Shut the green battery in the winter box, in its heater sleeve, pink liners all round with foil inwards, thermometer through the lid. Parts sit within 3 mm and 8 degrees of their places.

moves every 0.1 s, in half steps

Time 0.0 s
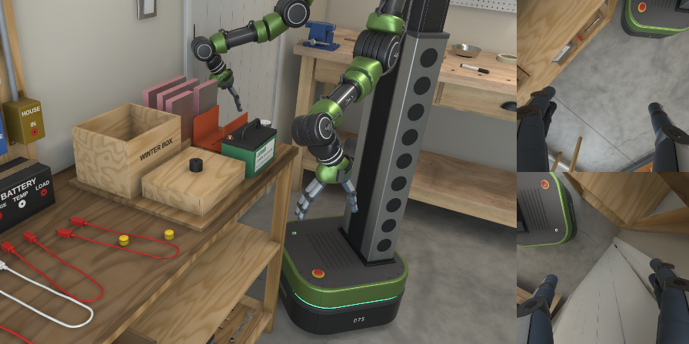C528 R474661675500600500404500472126t500425646i512574647m488574647e533571693 L554661509500600500596500528126t500575645i512426647m488426647e583573571

R502498502t500501500i500499500m500499500 L502498502
R500498502500498500500t500505500i500495500m500495500 L498496500500502502500
R500498502498496502500 L492494501500504502500
R501494506497484505500t500505502i500497501m500497501 L474482500501514508500
R502490512495470507500t500514504i500490503m500490503 L451468499504526516500
R505482519493452509500t500504501i500497501m500497501 L423448500506544525500
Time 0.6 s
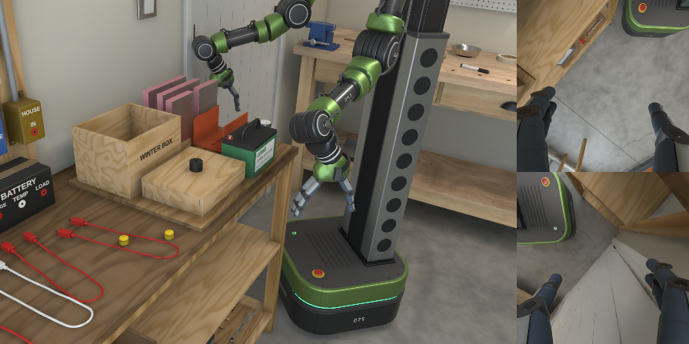C528 R474660675498600499406498465116t500434648i512567648m488567648e535572693 L551659509497600501597503523126t500575645i512426647m488426647e582573572

R510472525493438509500t500509501i500493501m500493501 L399430503509558533500
R515462530493426509500t500512501i500491501m500491501 L384418505510568537500
R517452534495420509500t500492497i500505498m500505498 L376410507512574539500
R522444537497416507500 L374408507514576538500
R524436539499416504500 L374408507514576538500
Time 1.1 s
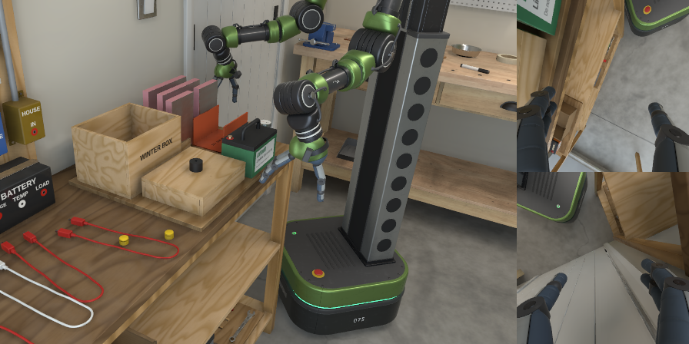C528 R476652681494600492434490425113t500435647i512565648m488565648e548576697 L528643510476596515594526480126t500575645i512426647m488426647e579573571

R526432539498414502500 L374410507516576536500
R526428539498414502500 L374410507518576536500
R526428539498414502500 L376410509520578535500
R526426539500416500500 L378410510520576535500
R526426539500416500500 L388414511519570533500
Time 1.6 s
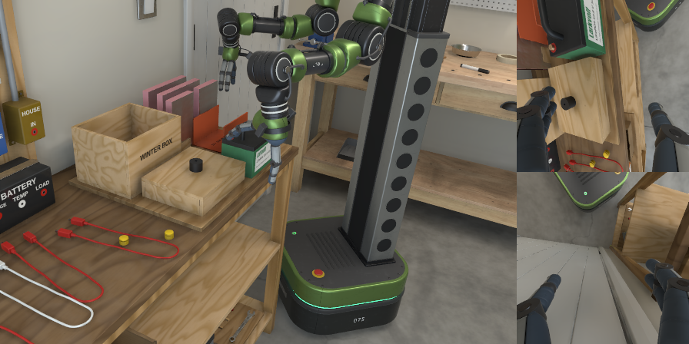C528 R480639688499599488487488402121t500430645i512568647m488568647e562579701 L502626512469585542563551442126t500575645i512426647m488426647e568566562

R526428539500414500500 L404422510517562530500
R526430539500414500500 L429438509512546523500
R526432537502414502500 L455458507506530515500
R526434537503414504500 L477476506503516510500
R526438537503416506500
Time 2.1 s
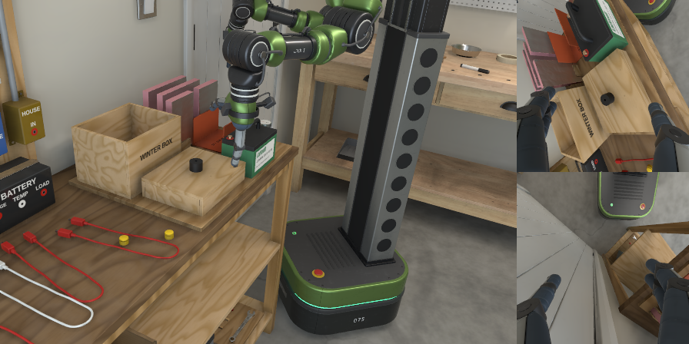C528 R485625695505599489544488411121t500430645i512568647m488568647e574579704 L488614514473577558534564431126t500575645i512426647m488426647e558558555

R525440535505416507500
R523440535507418509500
R521444531510424511500
R517452530512434510500
R512464523509450509500
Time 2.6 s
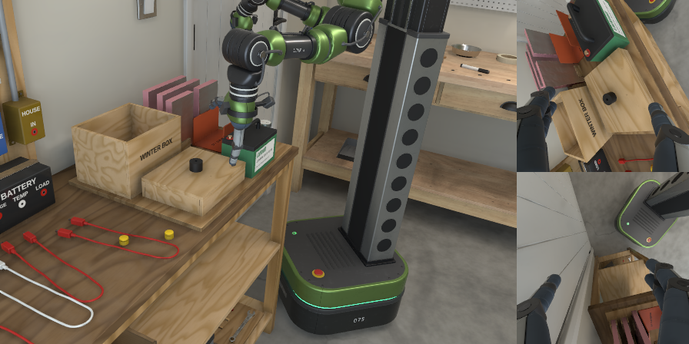C528 R489613701503600497585496447121t500430645i512568647m488568647e586577706 L487614514472576558533564431126t500575645i512426647m488426647e558558555

R508476515507466507500
R505486507
hold
hold
hold
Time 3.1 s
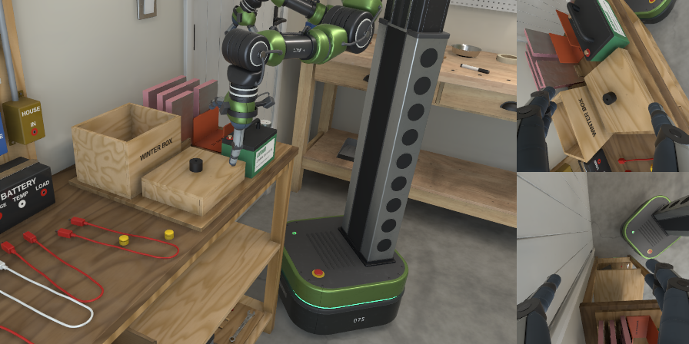C528 R490610703500600500592500460121t500430645i512568647m488568647e589577705 L487614514472576558533564431126t500575645i512426647m488426647e558558555

L502498502
hold
R503498504
L505496503
hold
R503500504
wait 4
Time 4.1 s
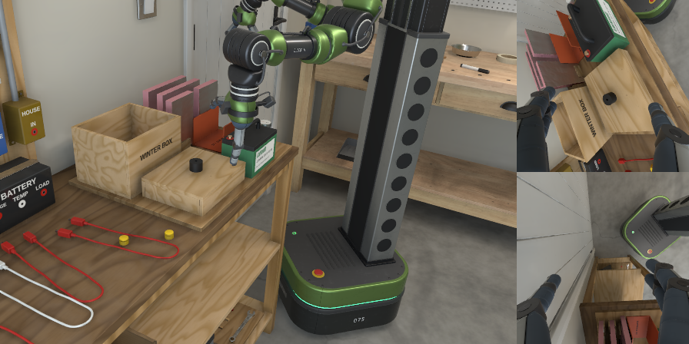C528 R490610703500600500592500460121t500430645i512568647m488568647e590576705 L488614514472576558533564431126t500575645i512426647m488426647e559558555

B500505500
B500513500
B500522499
B499530499
B499539498
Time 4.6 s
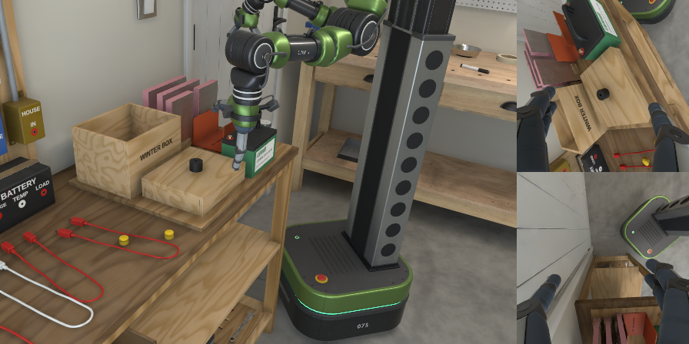C528 R493610695501600500591499460121t500430645i512568647m488568647e592576698 L490613505472577558533564431126t500575645i512426647m488426647e561558548

B499546498
B499552498
B499556498
B499561498
B499564498
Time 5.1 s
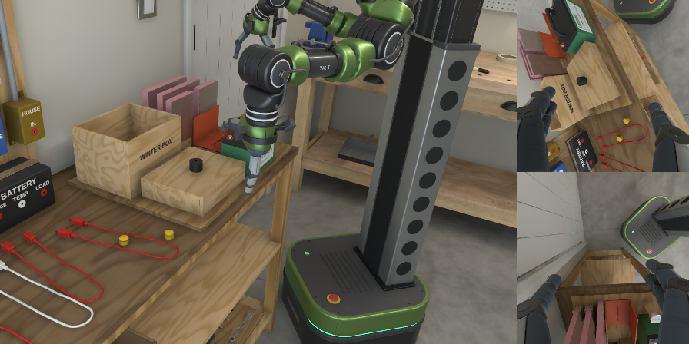C528 R503610667500600500591500459121t500430645i512568647m488568647e601576672 L498614478473577558532564431126t500575645i512426647m488426647e568558522

R502498500 B499566498
B499566498
B498566498
B498565498
B499562497
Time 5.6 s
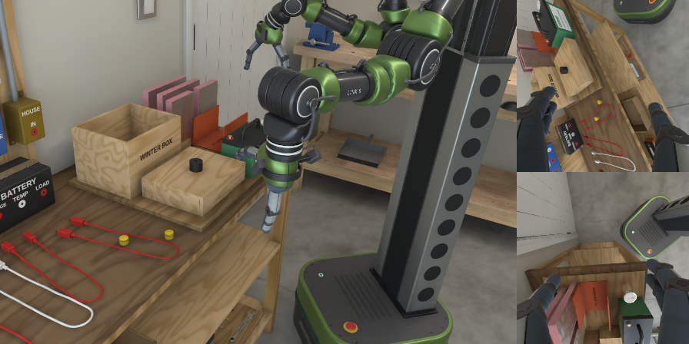C528 R513610635500600500591500458121t500430645i512568647m488568647e611576639 L507614446473576559532564430126t500575645i512426647m488426647e578558489

B499558498
B499553498
B499547498
B500540498
B499532499
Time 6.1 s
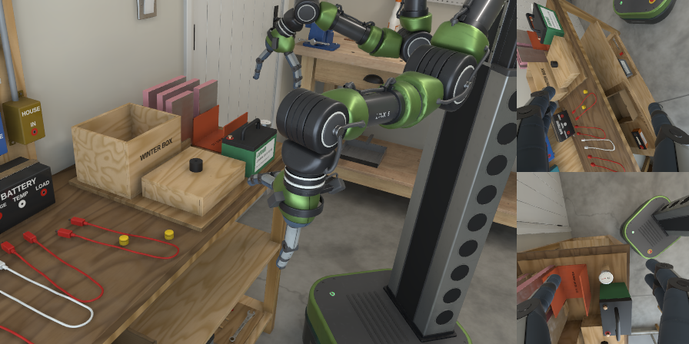C528 R521610611500600500591500457121t500430645i512568647m488568647e619577613 L513614422474576559531565430126t500575645i512426647m488426647e585558464

B499524500
B499515500
B501507500
B507506499
B518512498
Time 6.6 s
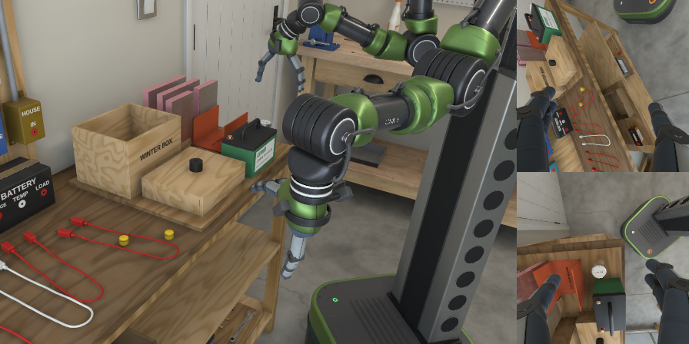C528 R522610606500600500590500457121t500430645i512568647m488568647e621577605 L514613417474577559531564430126t500575645i512426647m488426647e586558456

B531522498
B541529498
B546533497
B545532497
B539528497
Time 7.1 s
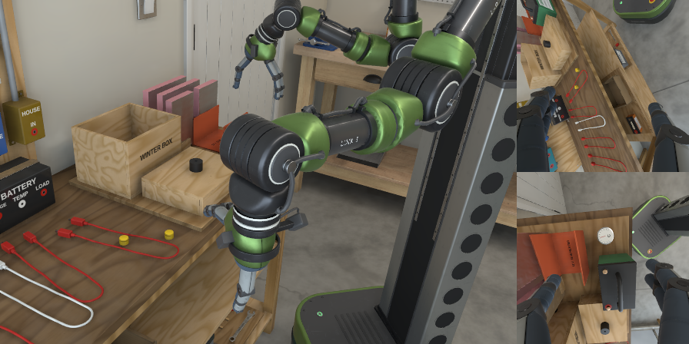C528 R504610585501600501590500457121t500430645i512568647m488568647e605577587 L494615396475576559531565430126t500575645i512426647m488426647e569558437

B528520498
B514509499
hold
hold
hold
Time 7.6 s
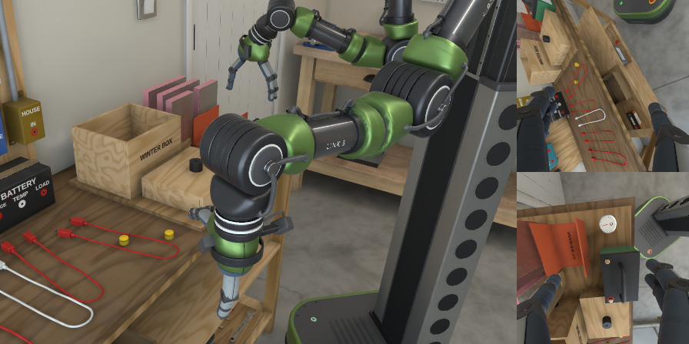C528 R502610583500600500590500456121t500430645i512568647m488568647e600576580 L491613394474577559530564429126t500575645i512426647m488426647e563559432

hold
hold
hold
hold
hold
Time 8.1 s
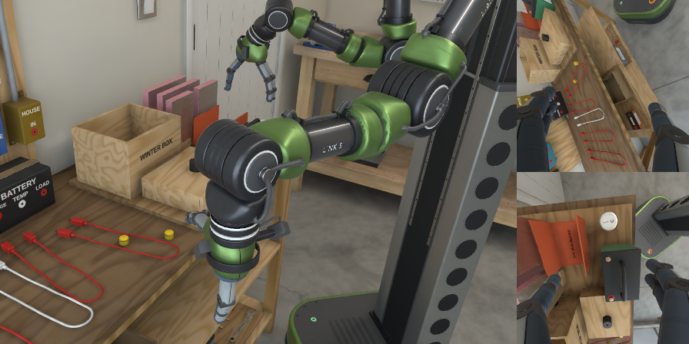C528 R500610581501600500590500456121t500430645i512568647m488568647e599577580 L490614392475576559530565430126t500575645i512426647m488426647e563558431

hold
hold
hold
hold
hold
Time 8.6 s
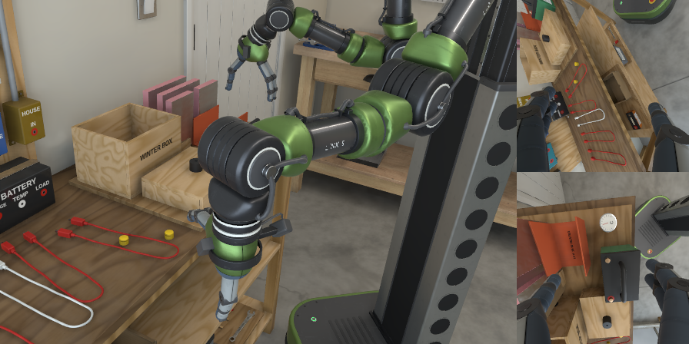C528 R500610582500600500590500456121t500430645i512568647m488568647e599577580 L490614392474576559530564430126t500575645i512426647m488426647e563558431

R499502504
R492508511
R475522524
R453536537500502500500
R429554553
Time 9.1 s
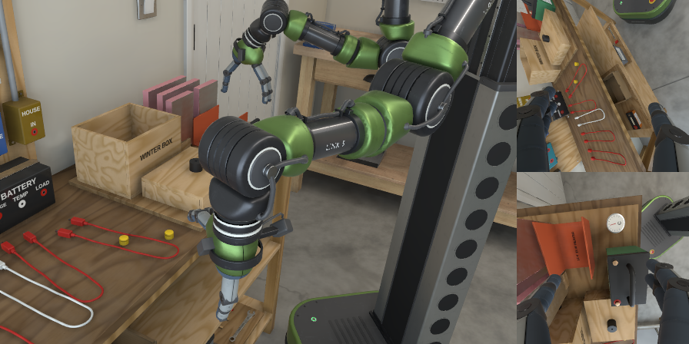C528 R497613584501600500590500456121t500430645i512568647m488568647e597577579 L491614392474576559530564430126t500575645i512426647m488426647e563558431

R415564564
R413566568500500502500
R424558560500498502500
R446542545
R468524529
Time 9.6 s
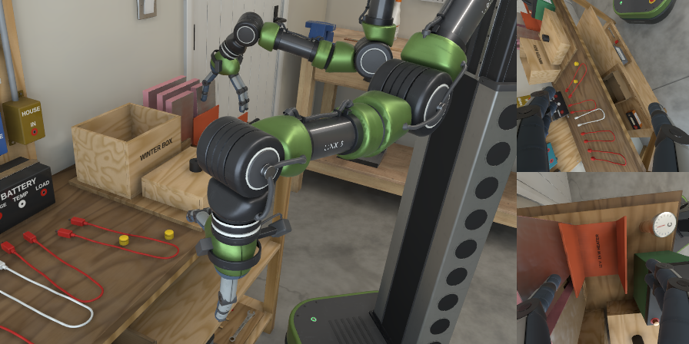C528 R481625596501600500590499456120t500431646i512568647m488568647e582579578 L490614392474577559530564430126t500575645i512426647m488426647e563558431

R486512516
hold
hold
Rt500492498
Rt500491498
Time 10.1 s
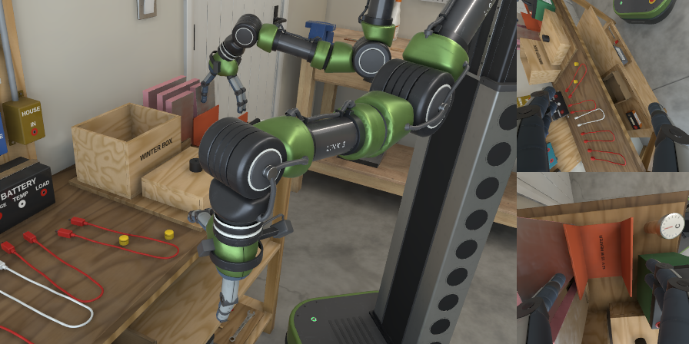C528 R480626597500600500590500457115t500436647i512568647m488568647e581579578 L491614392474576559530565430126t500575645i512426647m488426647e563558431

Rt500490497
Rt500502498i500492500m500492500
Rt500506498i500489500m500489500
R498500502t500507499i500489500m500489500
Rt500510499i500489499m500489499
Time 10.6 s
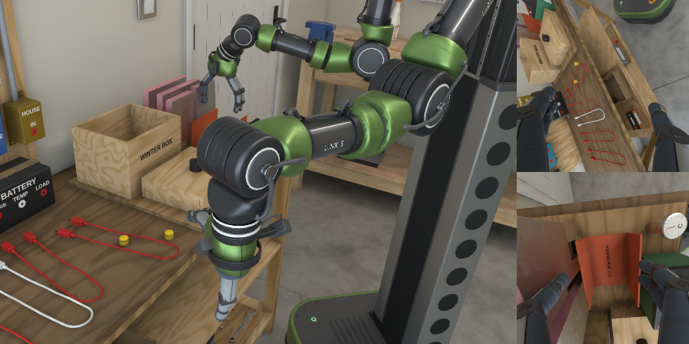C528 R479627598500600500590500456097t500443646i512557647m488557647e580579578 L490614392475577559530564430126t500575645i512426647m488426647e563558431

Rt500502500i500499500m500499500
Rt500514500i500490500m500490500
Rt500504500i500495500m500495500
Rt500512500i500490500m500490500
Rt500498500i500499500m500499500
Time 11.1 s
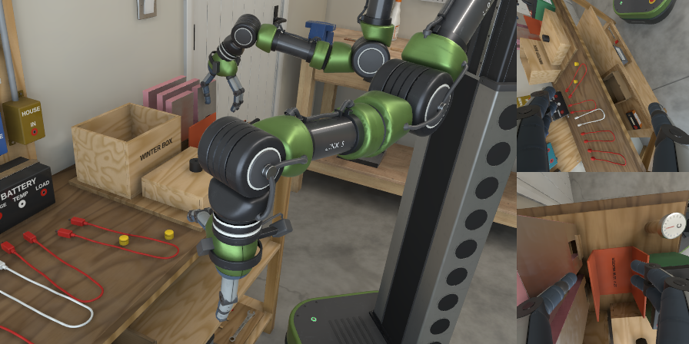C528 R479626597500600500590500456074t500455646i512546647m488546647e580579578 L490614392474576559530564430126t500575645i512426647m488426647e563558431

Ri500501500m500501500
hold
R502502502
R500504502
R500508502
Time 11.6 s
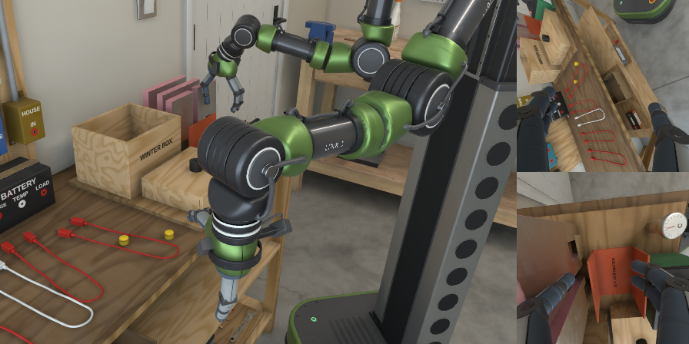C528 R479627597500600500590500456080t500451646i512548647m488548647e580579578 L490614392474576559530564430126t500575645i512426647m488426647e563558431

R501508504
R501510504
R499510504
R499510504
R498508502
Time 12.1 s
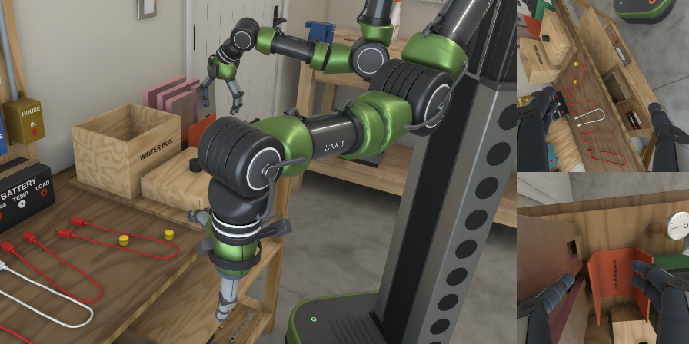C528 R479629598500600500590500456080t500451646i512548647m488548647e580579578 L490614392474577559530564430126t500575645i512426647m488426647e563558431

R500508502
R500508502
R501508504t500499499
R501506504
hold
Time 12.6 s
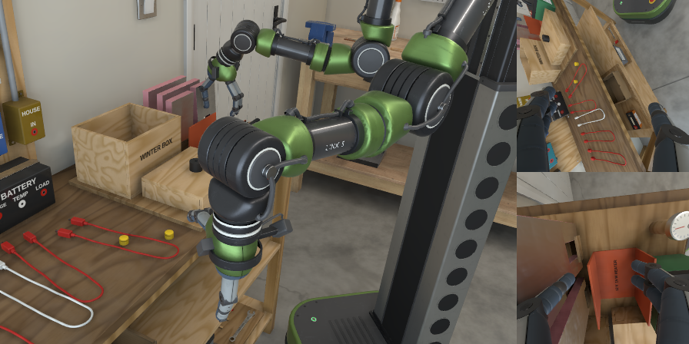C528 R479630598500600500590500456080t500451645i512548647m488548647e580579578 L491614392474576559530564430126t500575645i512426647m488426647e563558431

R498502502
R498502502
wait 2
Rt500490500i500508500m500508500
R500500498t500479499i500517500m500517500
R499500492t500476498i500517500m500517500
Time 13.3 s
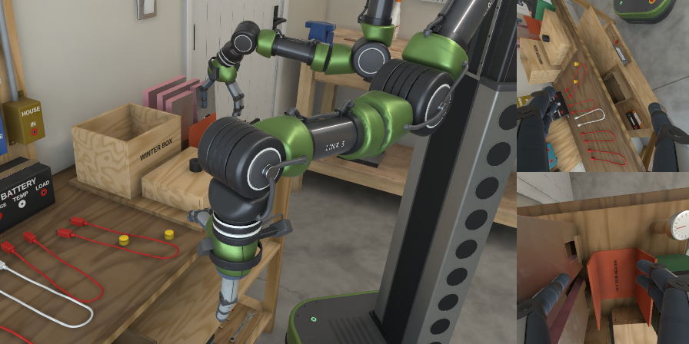C528 R479631598499600501590501456101t500441646i512559647m488559647e581579578 L491614392474576559530564430126t500575645i512426647m488426647e563558431

R497500482t500479497
R494498471t500481496
R488498461t500482495
R487498455t500484494
R487496453t500485494
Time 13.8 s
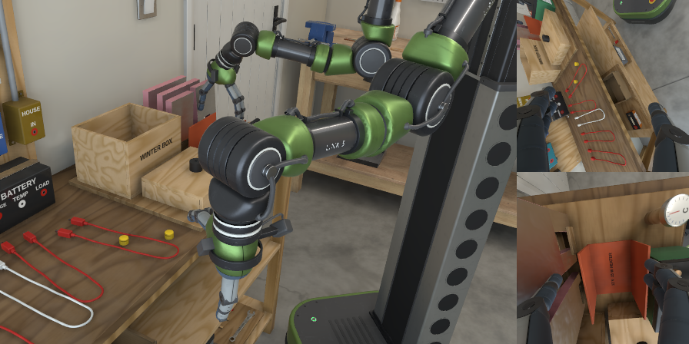C528 R479631591500600501590500456119t500431646i512566647m488566647e580579578 L491614392474576559530564430126t500575645i512426647m488426647e563558431

R491496453t500487494
R491496455
R496496460t500498498
R499498468498498500500t500509503
R501498478t500511504
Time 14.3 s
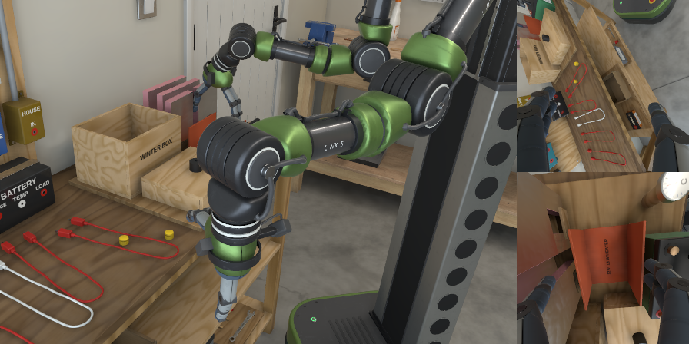C528 R477630583500600500590500456123t500426643i512566647m488566647e579579578 L490614392474577559530564430126t500575645i512426647m488426647e563558431

R502498486t500508503
R501500494500498500500
hold
Rt500501500
Rt500501500
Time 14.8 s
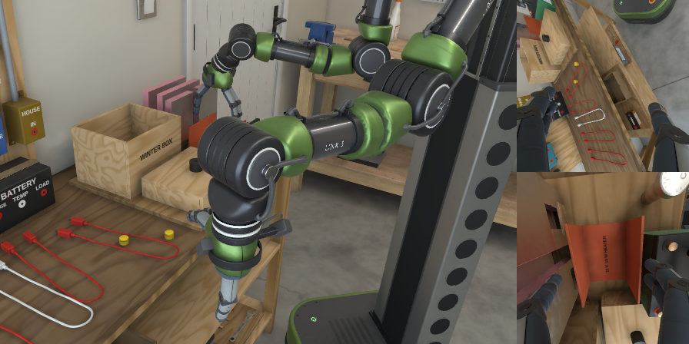C528 R477630581500600500590500457117t500432646i512566647m488566647e579579578 L490614392474576559530564430126t500575645i512426647m488426647e563558431

hold
hold
hold
hold
hold
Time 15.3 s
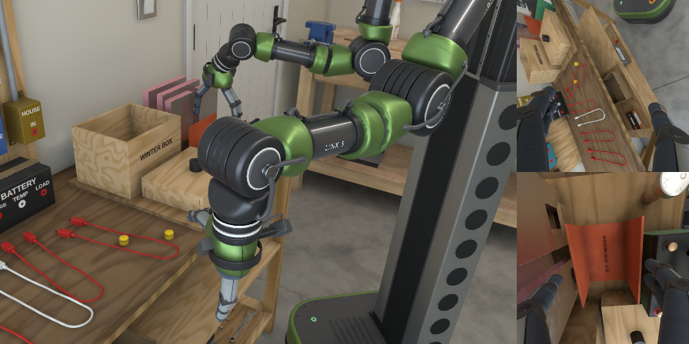C528 R477630581500600500590500457117t500432646i512566647m488566647e579579578 L490614392474576559530564430126t500575645i512426647m488426647e563558431

R502504502
R504508501
R504512499
R504512499
R502510500
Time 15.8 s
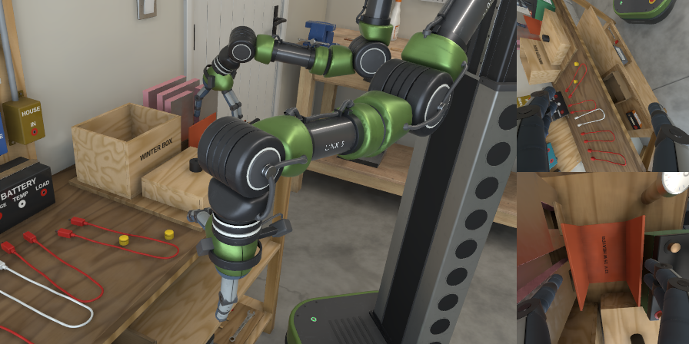C528 R477632581500600500590500457117t500432646i512566647m488566647e580579578 L490614392474576559530564430126t500575645i512426647m488426647e563558431

R502508502
R500506502
hold
R497500505
R495500505
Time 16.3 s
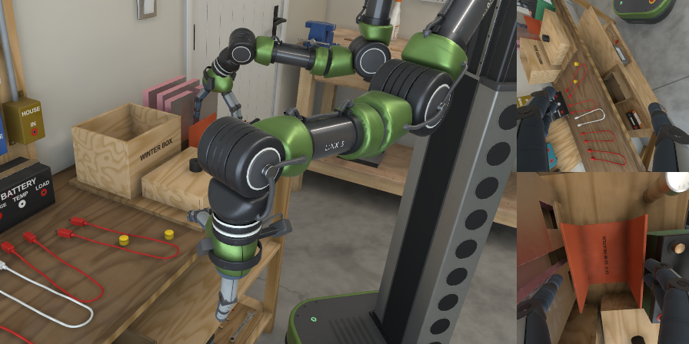C528 R477633581500600500590500457117t500432646i512566647m488566647e580579578 L490614392474576559530564430126t500575645i512426647m488426647e563558431

R495500505
R497500505
hold
Ri500499500m500499500
R502500502
R506502499i500498500m500498500
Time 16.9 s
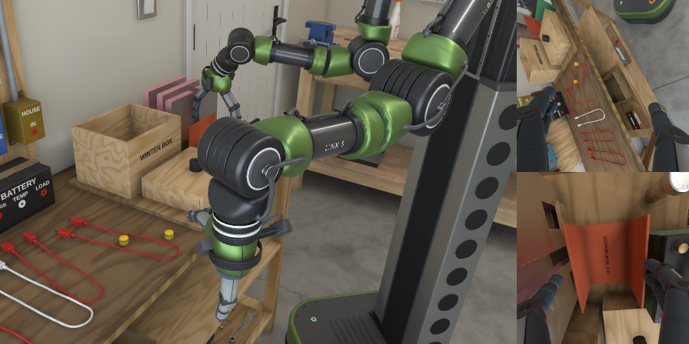C528 R476633582500600500590500457118t500432646i512567646m488567646e579579578 L490614392474576559530564430126t500575645i512426647m488426647e563558431

R508504499
R508506499
R506510499
R504516499i500501500
R502520502m500501500
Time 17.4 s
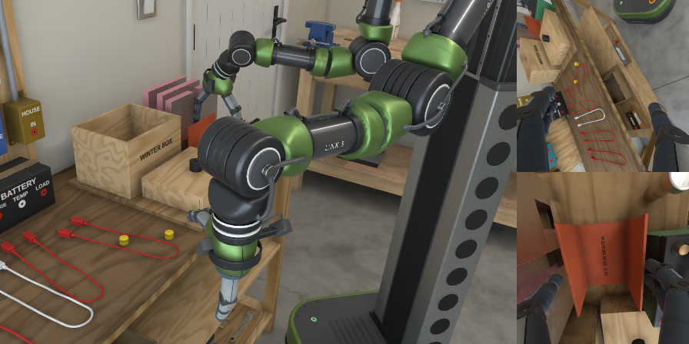C528 R477635581500600500590500457116t500432646i512566647m488566647e580579578 L490614392474576559530564430126t500575645i512426647m488426647e563558431

R502520502
R502518502
R502514502
hold
hold
